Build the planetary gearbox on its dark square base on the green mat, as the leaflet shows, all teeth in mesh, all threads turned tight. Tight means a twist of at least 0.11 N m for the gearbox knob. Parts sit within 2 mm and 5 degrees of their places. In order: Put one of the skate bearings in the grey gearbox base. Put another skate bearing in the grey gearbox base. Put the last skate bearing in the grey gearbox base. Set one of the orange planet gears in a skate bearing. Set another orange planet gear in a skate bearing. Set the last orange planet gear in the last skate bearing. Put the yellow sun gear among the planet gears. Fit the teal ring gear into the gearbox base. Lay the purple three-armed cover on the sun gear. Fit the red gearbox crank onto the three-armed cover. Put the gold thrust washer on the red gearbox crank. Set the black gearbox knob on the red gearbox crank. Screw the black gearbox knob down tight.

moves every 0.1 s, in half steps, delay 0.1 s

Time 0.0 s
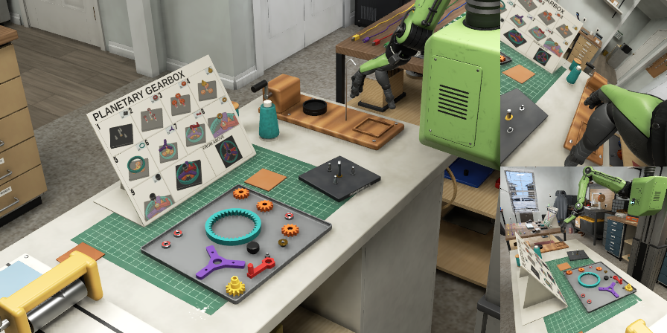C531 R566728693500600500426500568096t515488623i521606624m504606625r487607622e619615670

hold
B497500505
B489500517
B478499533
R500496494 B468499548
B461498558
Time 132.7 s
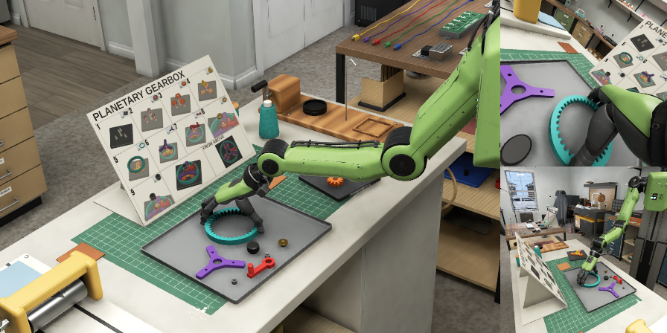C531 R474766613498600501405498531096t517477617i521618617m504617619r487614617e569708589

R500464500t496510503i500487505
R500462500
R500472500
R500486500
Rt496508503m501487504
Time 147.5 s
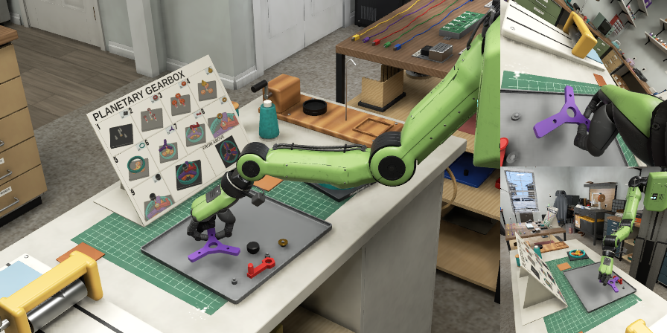C531 R464758589498599512401500489006t519532606i518561608m507545563r490543555e560703577

hold
hold
R499498502
Rt499515492i504483489
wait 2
R502478501
R508456506500502500500
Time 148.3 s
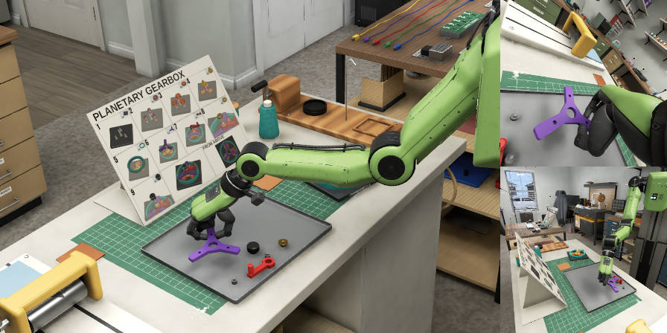C531 R464758589498599512401500489006t519532606i518561608m507545563r490543555e560703577

R530450524498508499500
R552458544498516499500
R566474556498520499500
R569488561498524499500
R571496562498526499500
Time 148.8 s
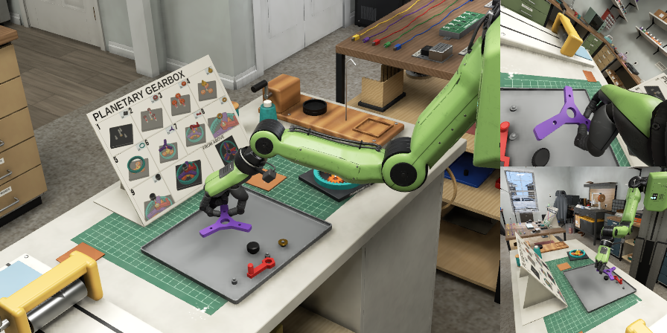C531 R474747598500599511400500499006t519532606i518561608m507545563r490543555e568709579

R571496562500526500500
R571496562500528500500
R569500561498528499500
R555508551498522499500
R539516535500516500500
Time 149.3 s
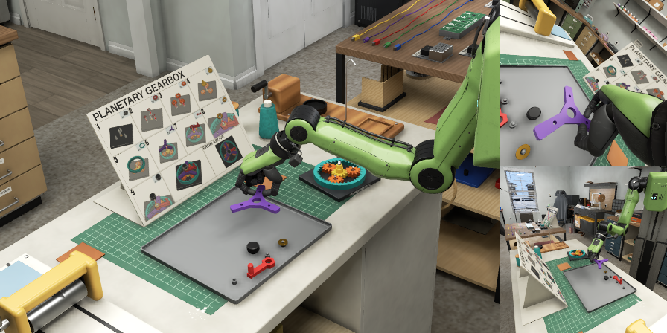C531 R493746614502599510403500525006t519532606i518561608m507545563r490543555e585716588

R519512518
R505504506501502498500
hold
Rt499514493i504482488
hold
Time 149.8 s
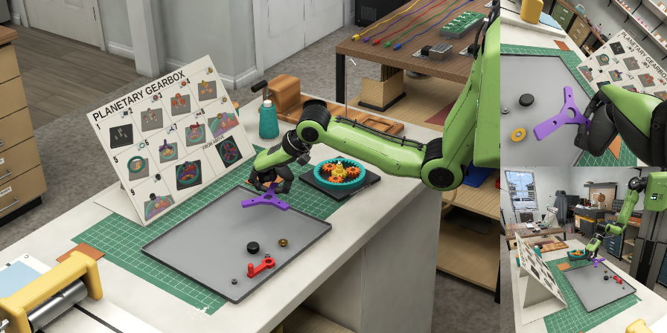C531 R499748619503599510405500532006t519532606i518561608m507545563r490543555e590717591

R500510500e500510500
R500526500e500526500
R500540500e501538498
R500548500e501542498
R500550500e501542498
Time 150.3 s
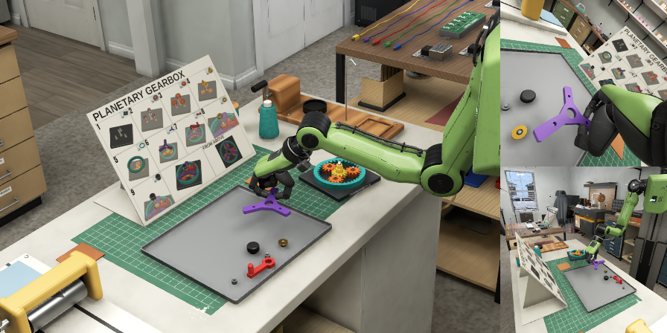C531 R499754619503599510405500532006t518532606i518561608m507545563r490543555e590722591

R500544497e501542498
R500530497e498540499
R498514499e497526500
hold
R500498500
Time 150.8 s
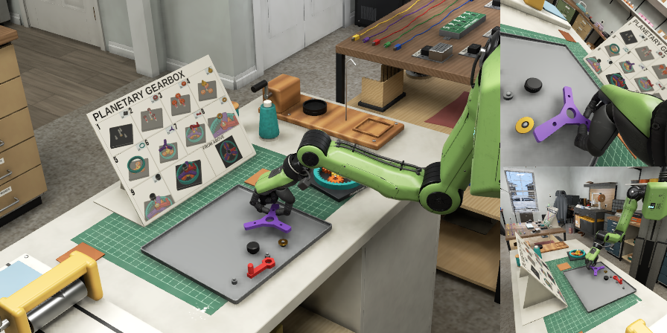C531 R499764619503599510405500532006t518532606i518561608m507545563r490543555e589732591

hold
hold
R503478502500502500500
R511456508499508502500
R532454527499518502500
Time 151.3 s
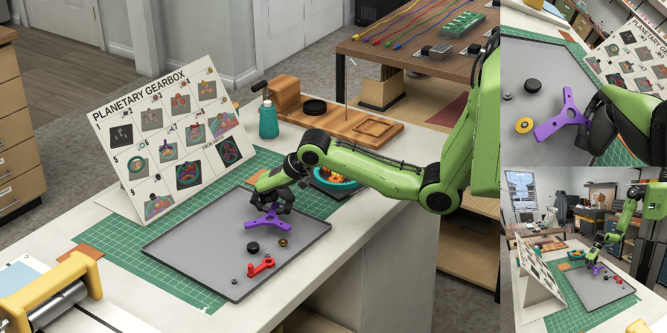C531 R499761619503599510405500532006t518532606i518561608m507545563r490543555e589732591

R554464545499526502500
R564476555499532502500
R567488557499534502500
R566496556500534500500
R562498554500534500500
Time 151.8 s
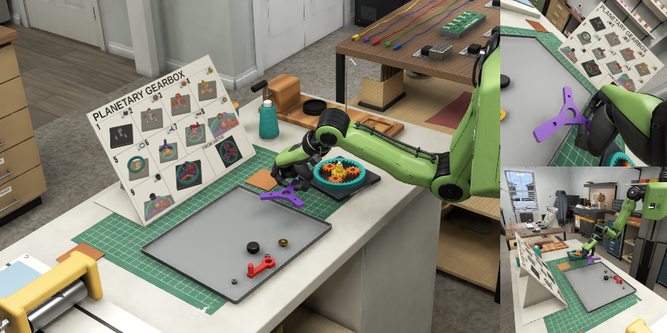C531 R513753631503600508416498555006t518532606i518561608m507545563r490543555e599731602

R558498553500534500500
R558498550500534500500
R554496548502534501500t499514494i504482487
R553498547502534501500
R549498542500534500500
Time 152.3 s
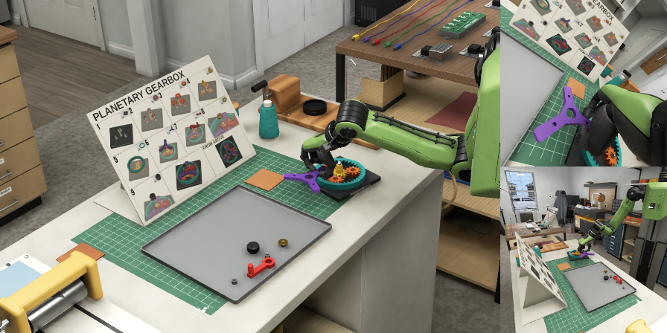C531 R529752645505600507438498579006t518532607i518561608m507545563r490543555e612727614

R544498538500532500500
R542498537500532500500
R542498537500534500500
R539498535500534500500
R537500531500534500500
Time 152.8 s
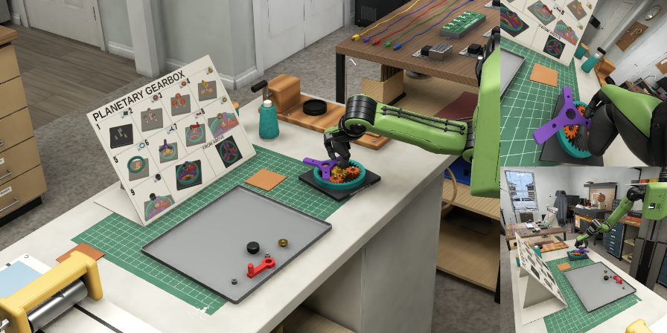C531 R541752655506600505467497594006t518532607i518561608m507545563r490543555e619722623

R534502529500534497500
R530504526500532497500
R524508522500524500500
R518512515500516500500
R511510508500508500500
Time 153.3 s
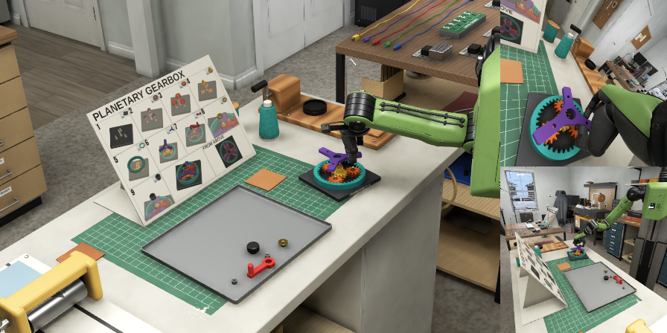C531 R549753662507600503496497600006t518532607i518561608m507545563r490543555e620719626

hold
hold
hold
R499502502499504502500
R498508503498508503500
R498514503499502502500
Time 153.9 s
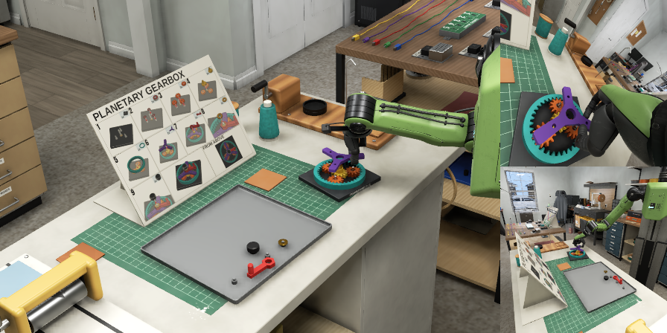C531 R551755664507600503500497600006t518532607i518561608m507545563r490543555e620719626

R499520502500494500500
R499522502500492500500
R500522503500490500500
R499520502502490501500
R499518502502492501500
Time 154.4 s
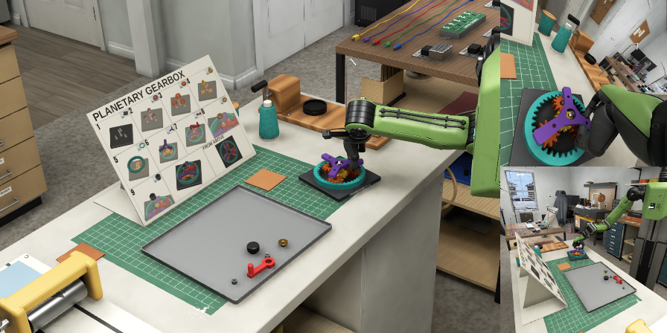C531 R551760665507600502497498600006t518532607i518561608m507545563r490543555e622720625

R500514500500494500500
R500510500500496500500
hold
hold
hold
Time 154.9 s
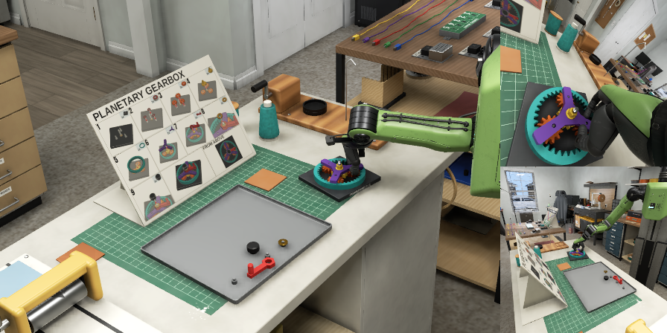C531 R550764665506600503492498600006t518531607i518560608m507545563r490543555e623720625

Rt499508497i502490494
Rt501500500i500499500
Rt500498500i500501500
Rt500497500i500503500
Rt499496501i499504499
Rt499495501i499506500m500499503r500499503
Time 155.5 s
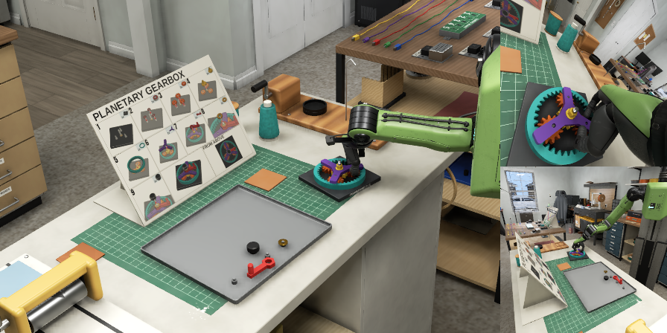C531 R550763665506600503492498600010t518529607i518562608m507545563r490543555e623720625

Rt499498499m500499507r500499505
R498500499m500498507r500499505
Rt500501499m500500506r500499505
Rm500500505r500499505
Rr500499504
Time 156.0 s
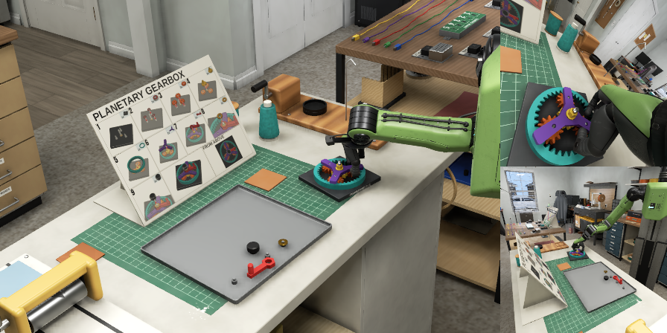C531 R550764665506600503492498600014t517526607i517568608m507543571r490541562e623720625

Rr500499503
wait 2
R500498500m500500501
R500486500e502486501
R500472500e502470501
R500458500e502460501
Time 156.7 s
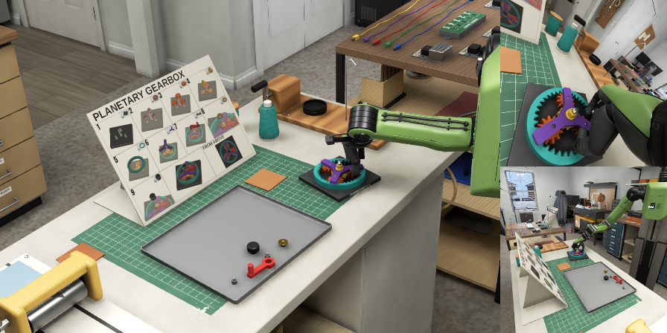C531 R550762665506600503492498600014t517526607i517568608m507543574r490540566e623719625

R501448498e500456503
R500446500e500454503
R500452500e502456501
R500456500e502456501
R500456500e502456501
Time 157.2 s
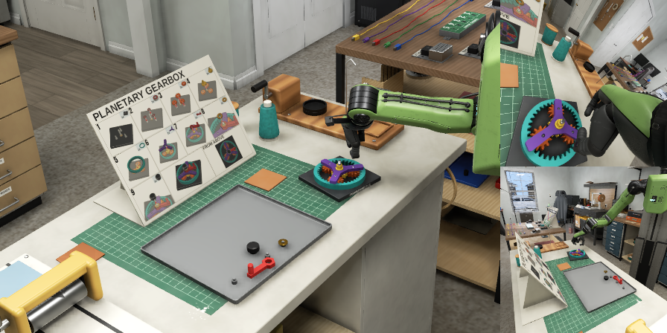C531 R550749665506600503492497600014t517526607i517568608m507543574r490540566e623707625

R500458500e502456501
R500456500e502456501
R503454500e502456501
R503460500e503458500
R500476500e502466497
